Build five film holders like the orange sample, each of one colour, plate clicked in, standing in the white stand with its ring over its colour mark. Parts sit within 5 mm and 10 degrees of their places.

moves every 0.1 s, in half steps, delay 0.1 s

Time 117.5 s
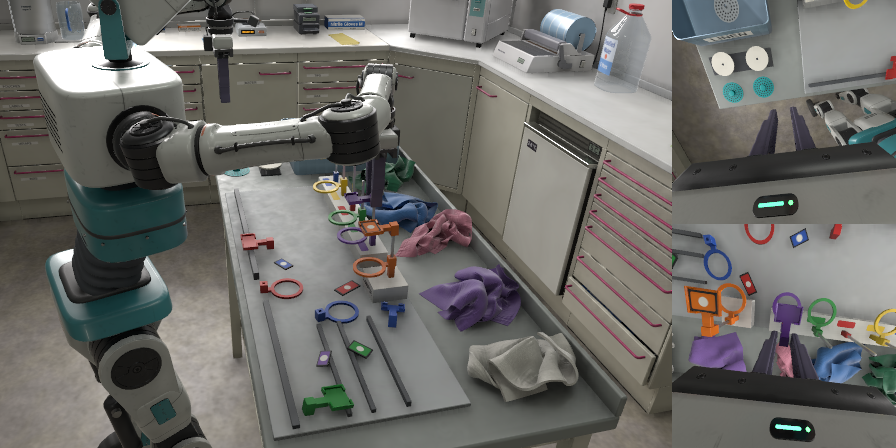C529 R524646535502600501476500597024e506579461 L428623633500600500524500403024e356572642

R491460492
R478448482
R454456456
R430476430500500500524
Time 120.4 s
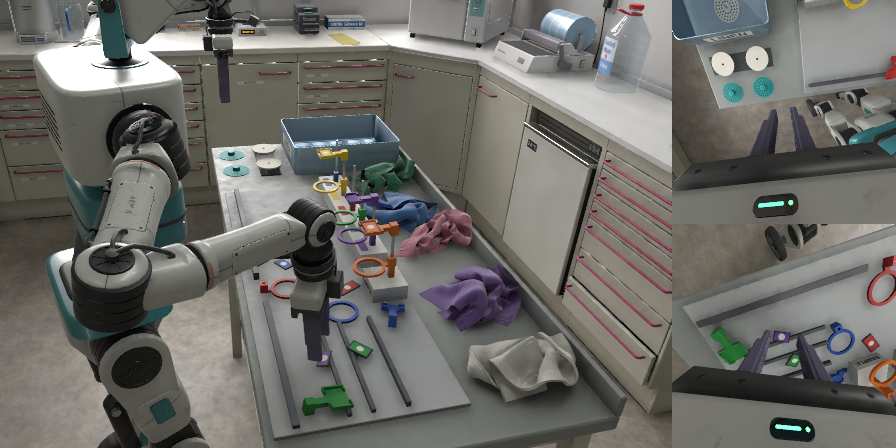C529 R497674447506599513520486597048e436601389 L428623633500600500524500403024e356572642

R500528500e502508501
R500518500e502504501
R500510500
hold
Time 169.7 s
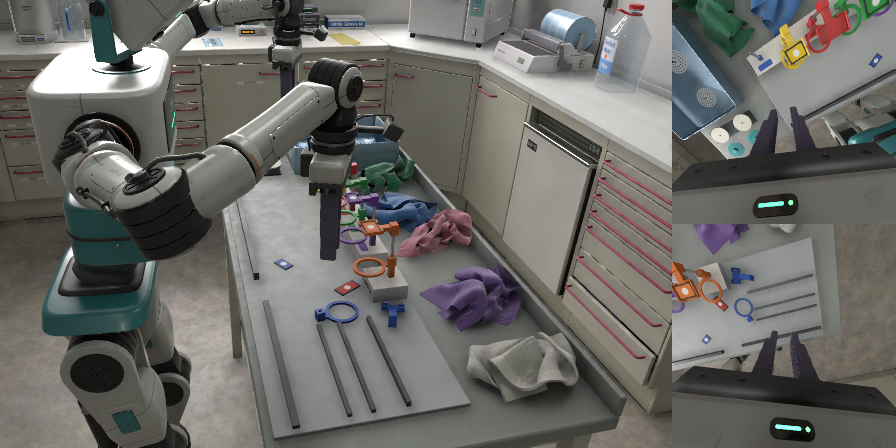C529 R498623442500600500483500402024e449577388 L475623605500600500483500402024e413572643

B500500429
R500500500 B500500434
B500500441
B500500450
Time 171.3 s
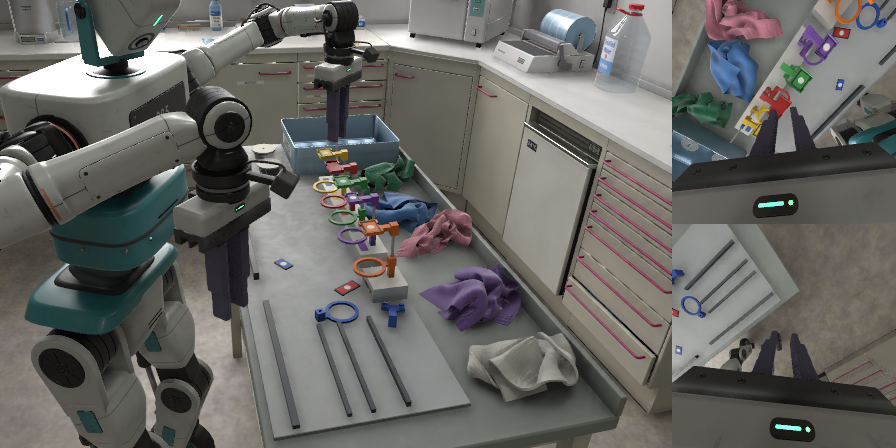C529 R467623407500600500449500414024e403577374 L503623568500600500449500414024e458573626

L497516424498530496500
L496524402496554495500
L494530392494570494500
L495534390491576495500e545494448
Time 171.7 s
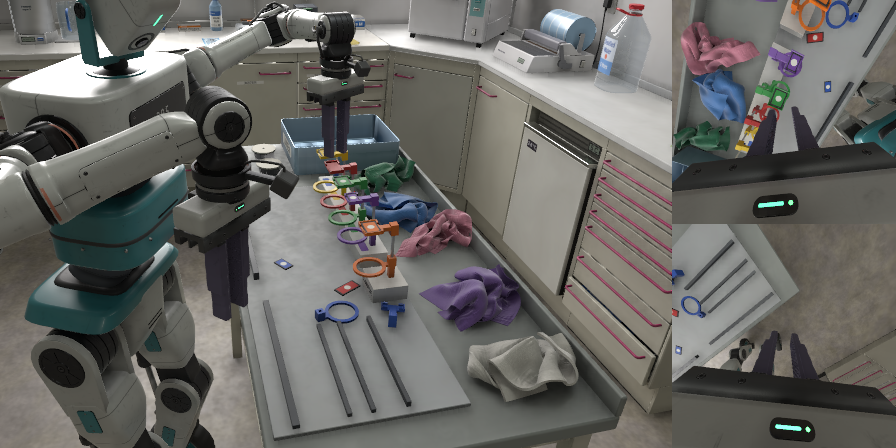C529 R467623407500600500449500414024e403577374 L502628547503600497421501438029e468570616

L494538389489580496500e544500445
L494540389489580496500e546508439
L493542391489580498500
L492544393488580500500
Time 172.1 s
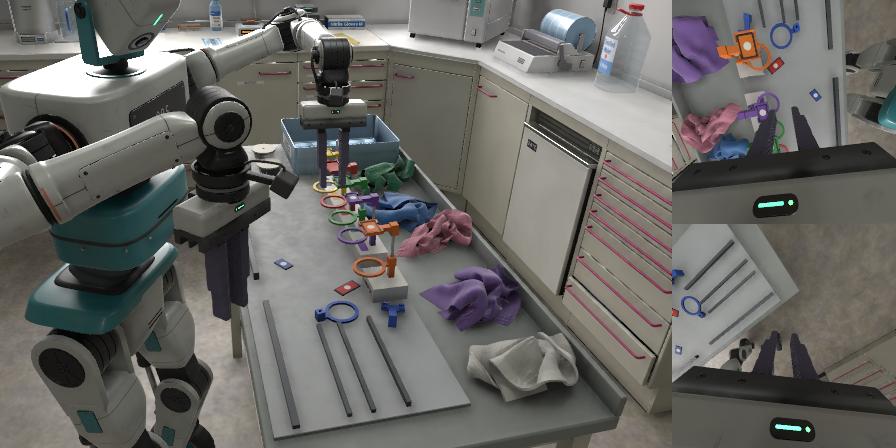C529 R467623407500600500449500414024e403577374 L501636523501599489400500494029e478572603

L491548394487580502500
L491548394489580503500
L490552396489580503500
L489554401490578506500
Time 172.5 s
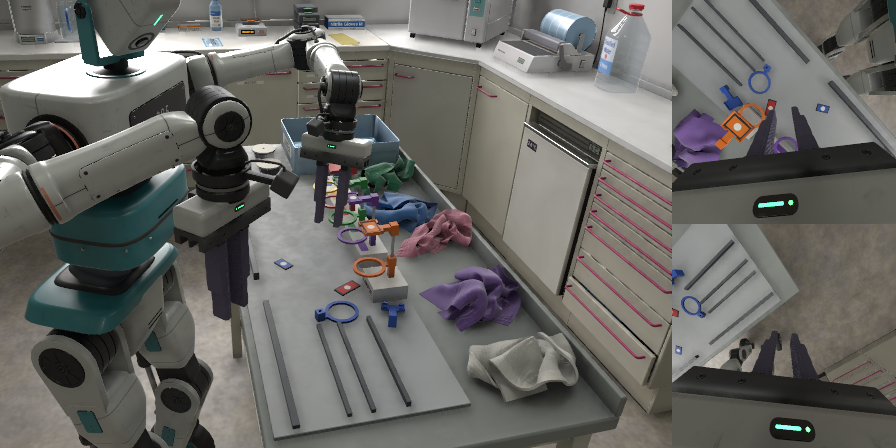C529 R467623407500600500449500414024e403577374 L499645503491598484411499545029e485577589

L489560405491576507500e520542396
L490564411492572505500
L493568426493552503500
L495568441496530502500
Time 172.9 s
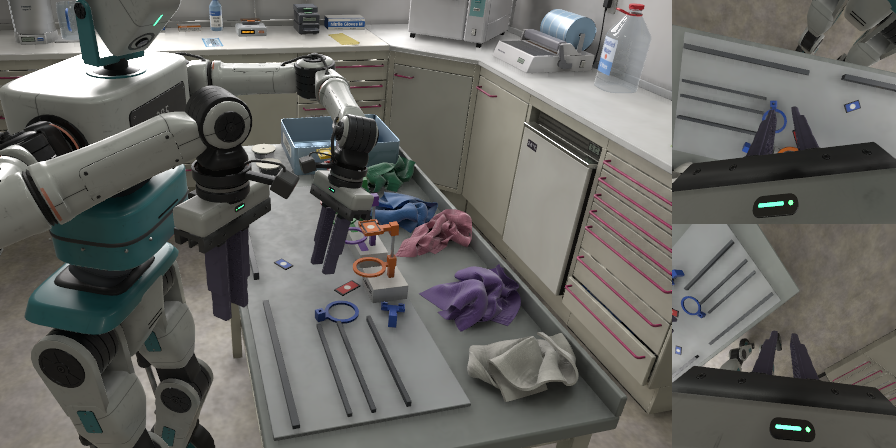C529 R467623407500600500449500414024e403577374 L496659483478597487448499585029e490587566

L499550467498512499500
L501530487
L502512497
hold
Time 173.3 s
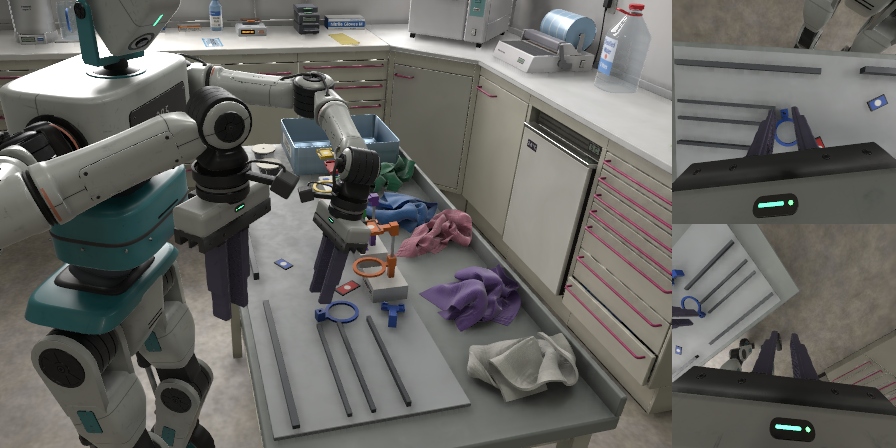C529 R467623407500600500449500414024e403577374 L496668477477597488455500589029e490594556

L500502500
hold
hold
hold
L502514501
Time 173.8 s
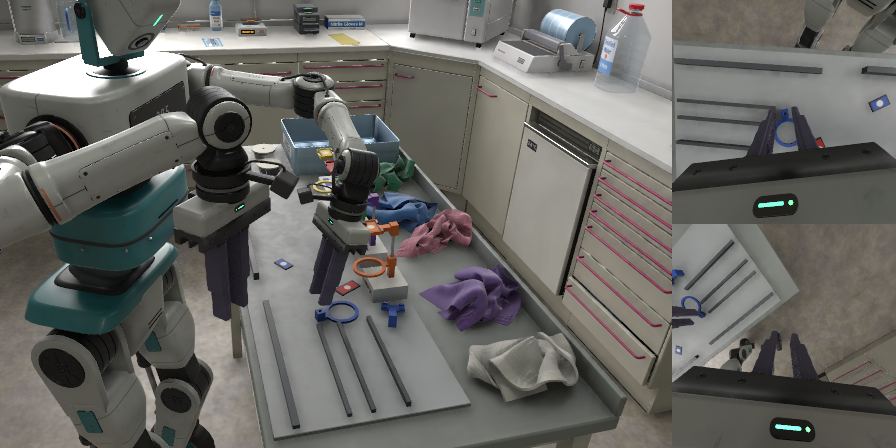C529 R467623407500600500449500414024e403577374 L496669476477597488455500589029e490594556

L502532501
L499542502
L500540500
L500530500
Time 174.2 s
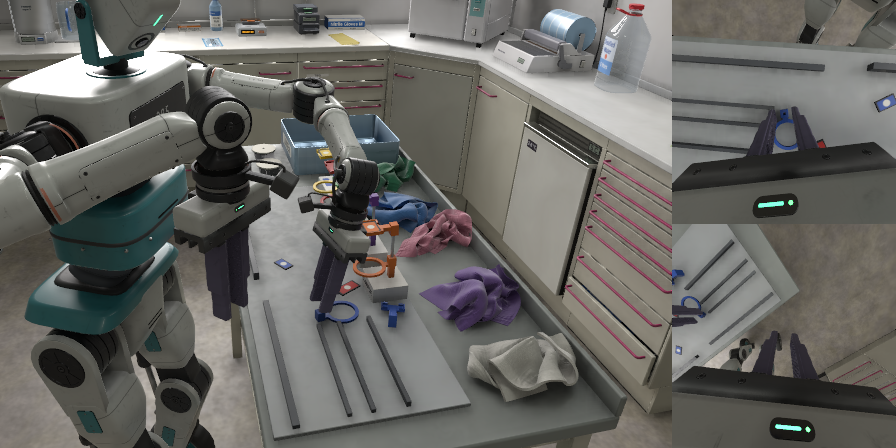C529 R467623407500600500449500414024e403577374 L496674477477597488455500589029e490597556

L500518500
L500510500
L500506500
hold
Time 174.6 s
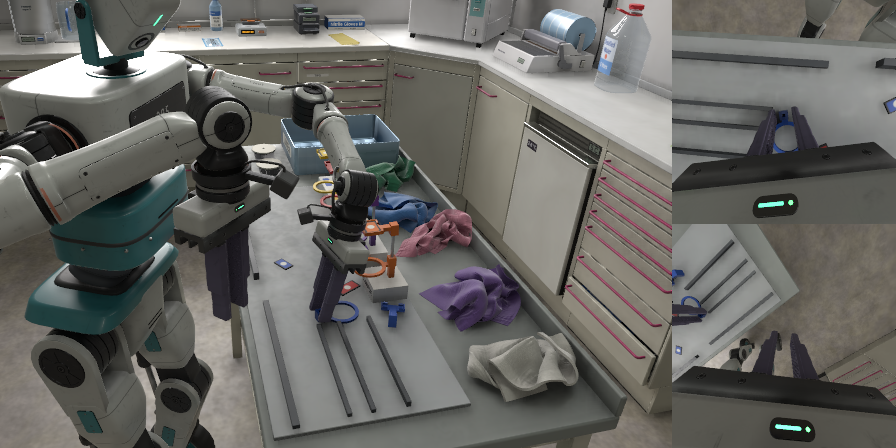C529 R467623407500600500449500414024e403577374 L496679477477597488455500589029e489600555

hold
L500500500500500500471
hold
hold
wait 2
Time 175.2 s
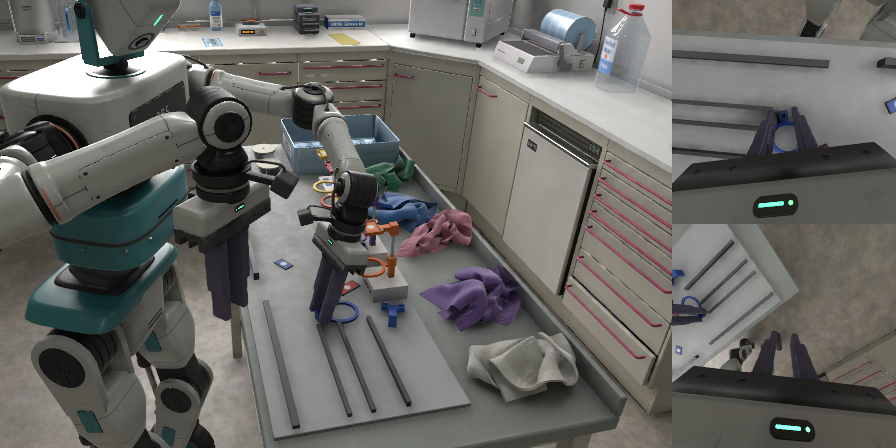C529 R467623407500600500449500414024e403577374 L496679477477597488455500589024e489600555

hold
hold
hold
L500488500
L499474502
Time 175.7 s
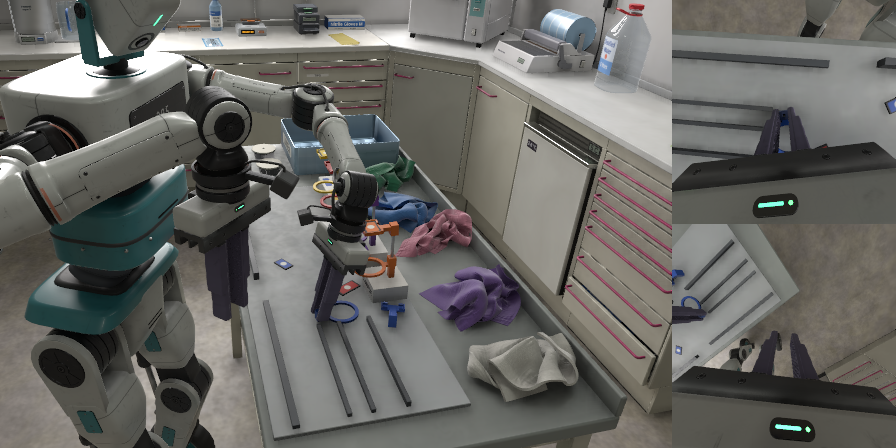C529 R467623407500600500449500414024e403577374 L496679477477597488455500589015e489600555

L490454508
L475438518
L450432540502500501500
L430436563
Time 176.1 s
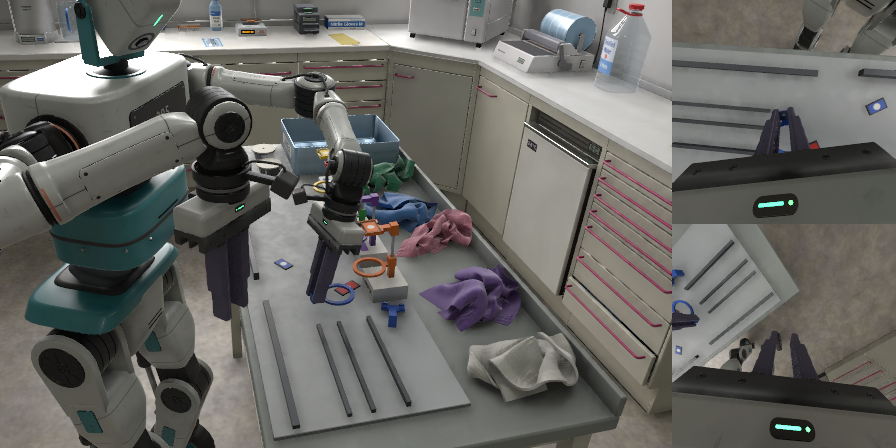C529 R467623407500600500449500414024e403577374 L492668480478597488455501589015e490595559

L427440580e497456591
L431446589501498503500
L438452596501486503500
L450456600501470503500
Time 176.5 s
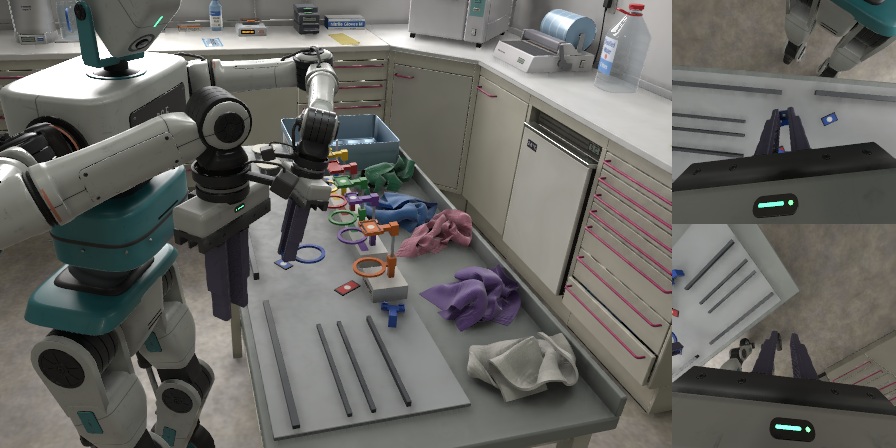C529 R467623407500600500449500414024e403577374 L476654500479597486451501587015e488585584

L463462601501448503500
L473466600502430504500
L483468599502420504500
L490470599502416501500
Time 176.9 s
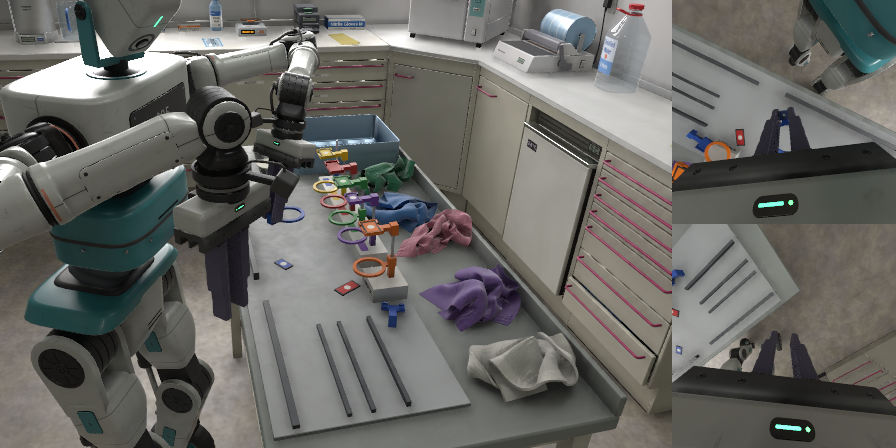C529 R467623407500600500449500414024e403577374 L469647519485597479421501561015e479582605

L501472600502414501500e398498609
L509474603502414501500
L516476605501414503500
L523478607502414501500
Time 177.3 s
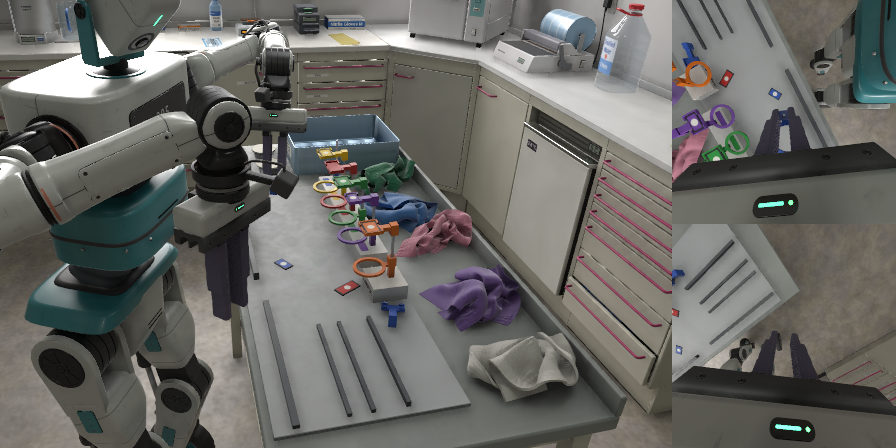C529 R467623407500600500449500414024e403577374 L470641541500596474400501502015e457582629

L529480608502412501500
L533480608502412501500
L538482609502412501500
L544486610502412501500
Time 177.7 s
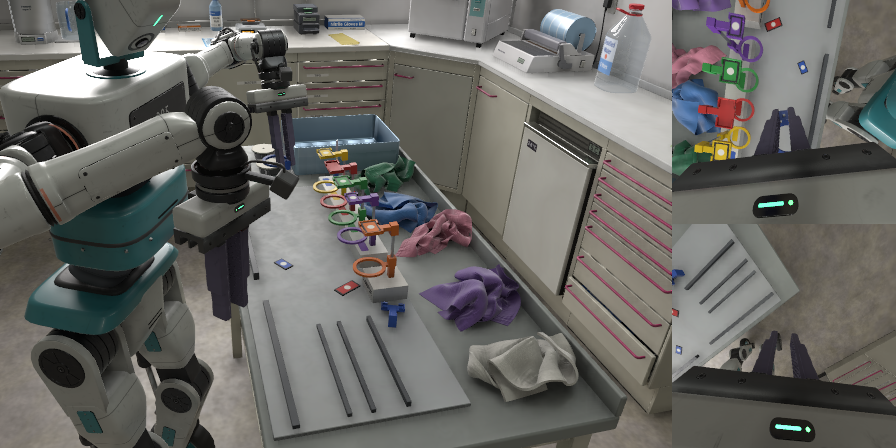C529 R467623407500600500449500414024e403577374 L475637564515596478419500441015e432591641

L548488610502412501500
L549490609502414501500e467516504
L552492608502414501500e486512501
L558494606503414499500
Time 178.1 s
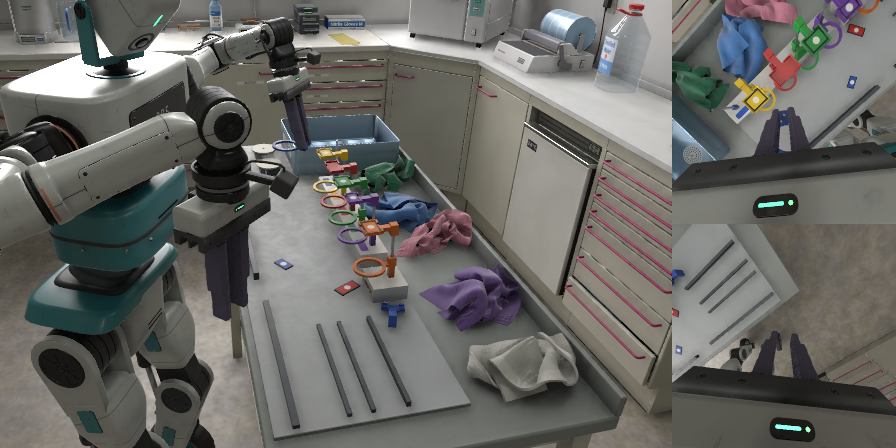C529 R467623407500600500449500414024e403577374 L485634587525597491471499404015e421596643

L563498610503424499500
L566504609503440499500
L563512593503464499500
L554518574503484499500
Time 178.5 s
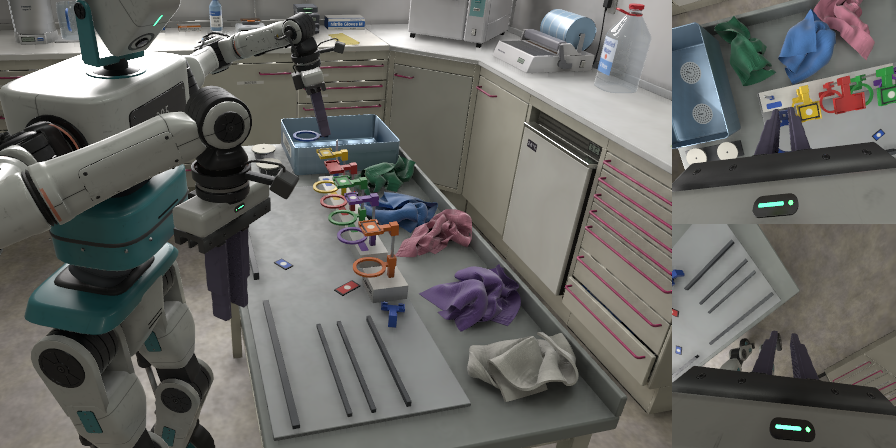C529 R467623407500600500449500414024e403577374 L498634609525597505521499402015e421595643

L533518546
L516514521501498498500
L506508506
hold
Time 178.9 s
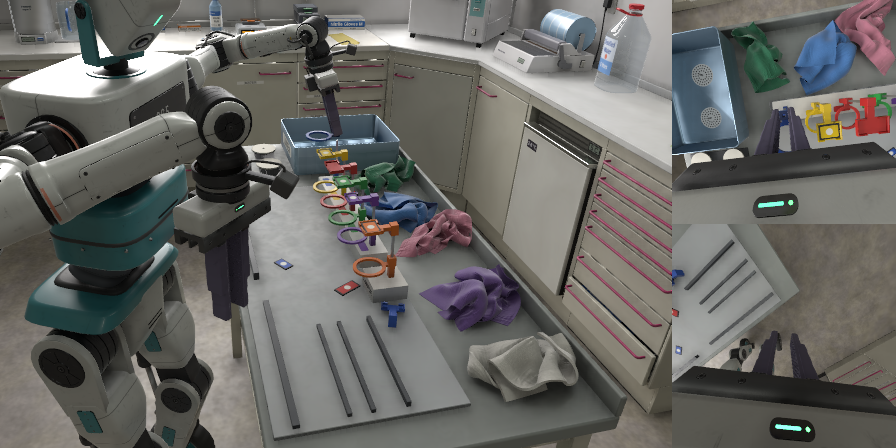C529 R467623407500600500449500414024e403577374 L504638617525597506525500403015e422595643

hold
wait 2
L502504501
L503506502
L502508501
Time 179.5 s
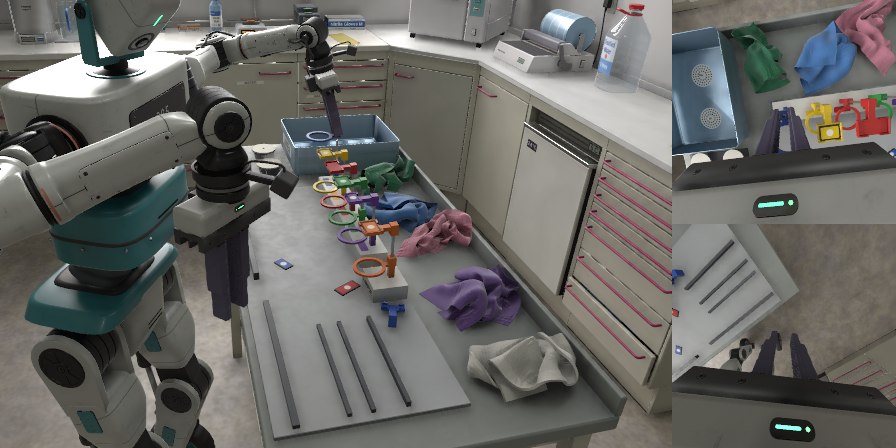C529 R467623407500600500449500414024e403577374 L504638617525597507525500403015e422595643

L503510499
L500510500
L500510500
L500510500
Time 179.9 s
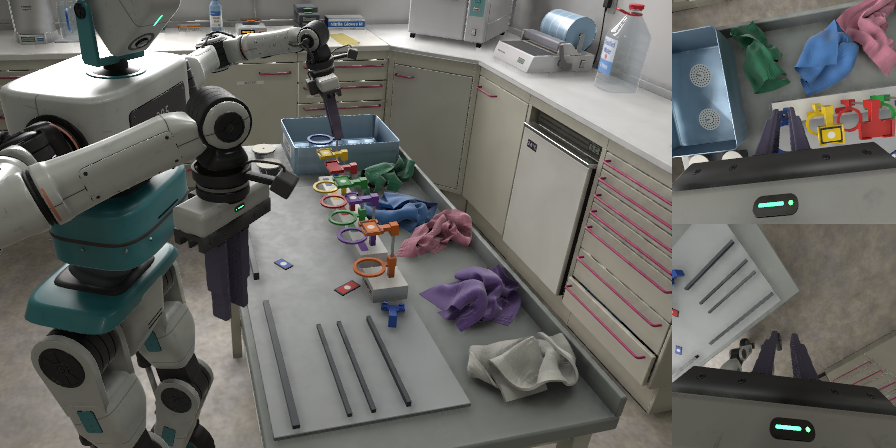C529 R467623407500600500449500414024e403577374 L505640617525597507525500403015e422595643

L500510500
L500508500
hold
hold
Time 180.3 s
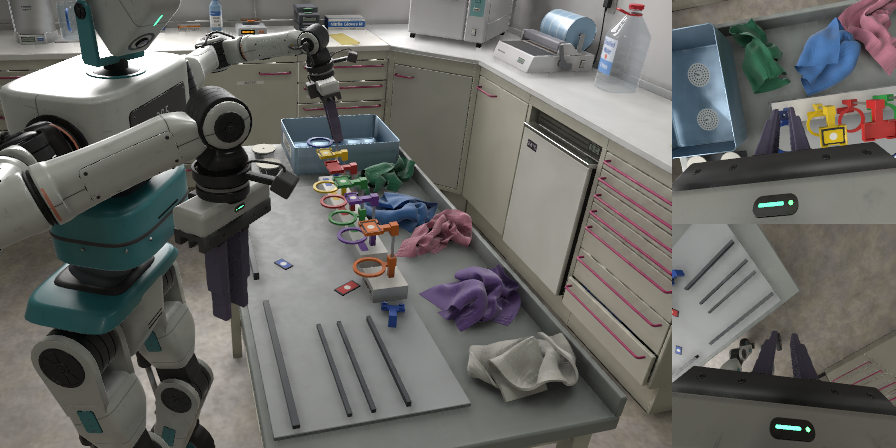C529 R467623407500600500449500414024e403577374 L505642618525597507525500403015e421595643

hold
L500518500499500497500
L498538499e487512499
L498558499500500496500
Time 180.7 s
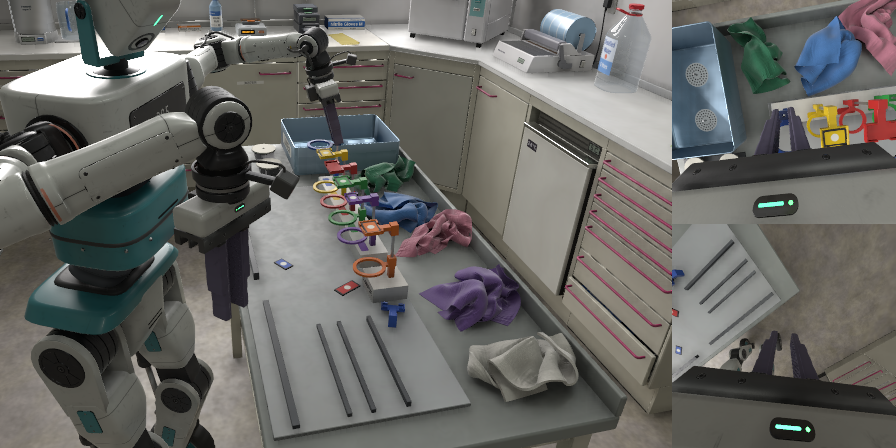C529 R467623407500600500449500414024e403577374 L505645617526596506525500403015e420595643

L500570500
L497570501502500497500
L499558502500500496500
L500540500
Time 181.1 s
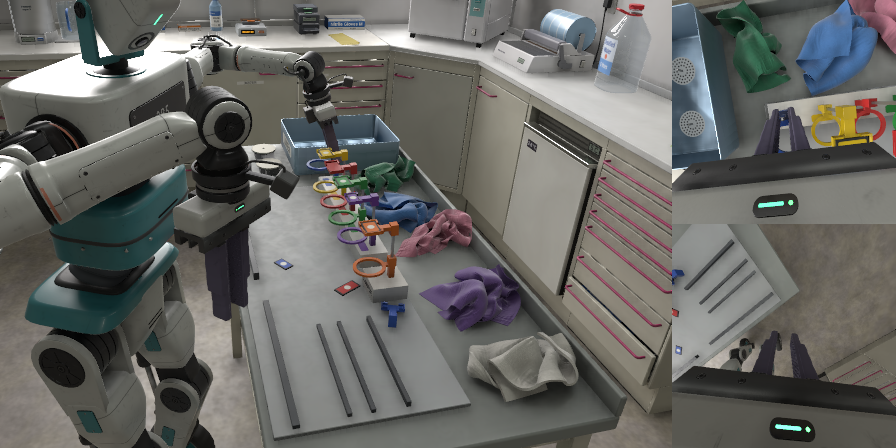C529 R467623407500600500449500414024e403577374 L504659617528596507525500403015e417596643

L500522500501500498510
L500510500501500498509
L500506500
hold
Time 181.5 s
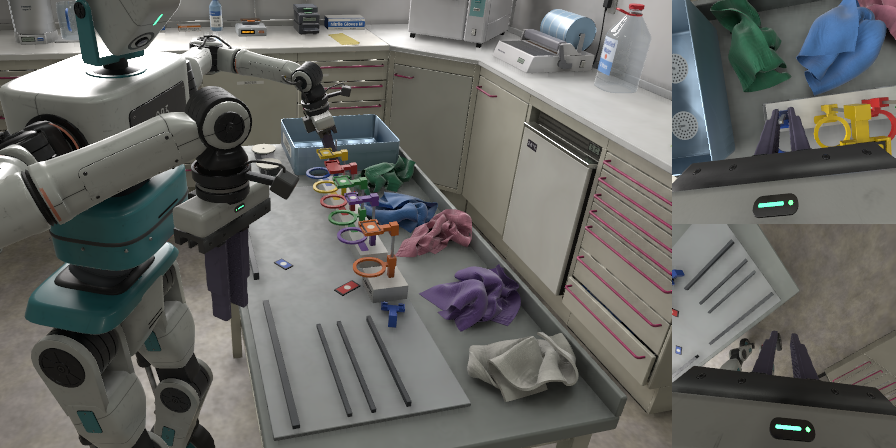C529 R467623407500600500449500414024e403577374 L504664618530595507525500403015e416596643

hold
hold
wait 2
L500488500
L500474500
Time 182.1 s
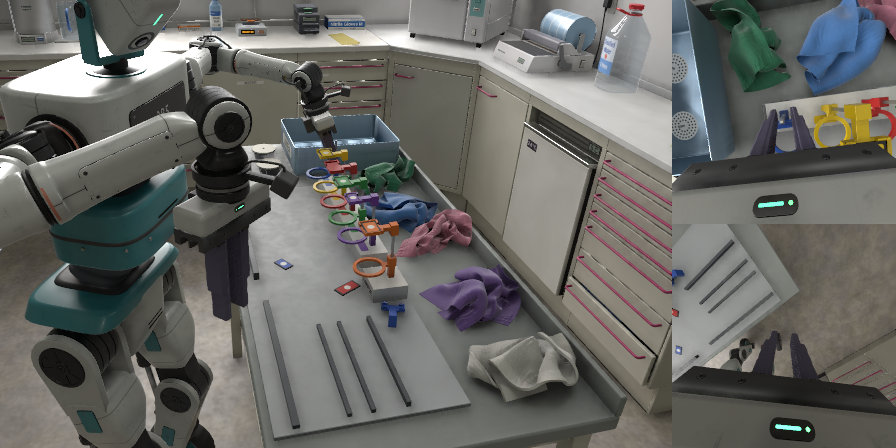C529 R467623407500600500449500414024e403577374 L504664617530595507525500403024e416596643

L500452500
L500430500
L502402501e514504499
L498388496e527500498
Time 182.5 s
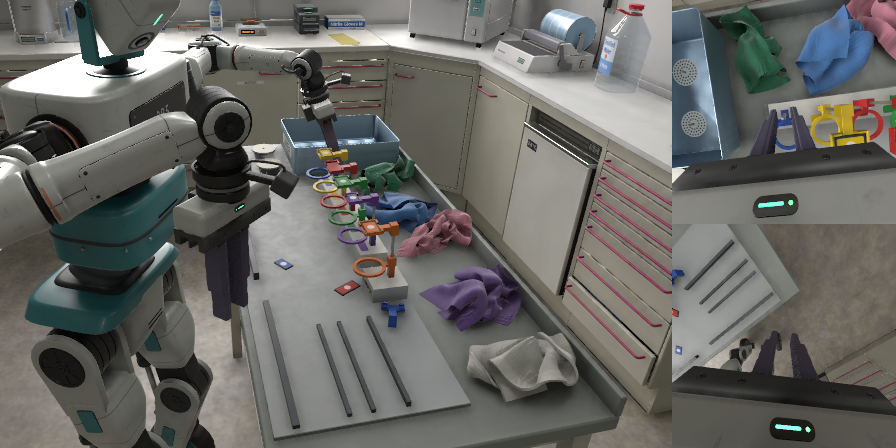C529 R467623407500600500449500414024e403577374 L504654617530595507525500403024e416596643

L481396477e524496498
L462418454501500503516e522494499
L445448428
L434474407
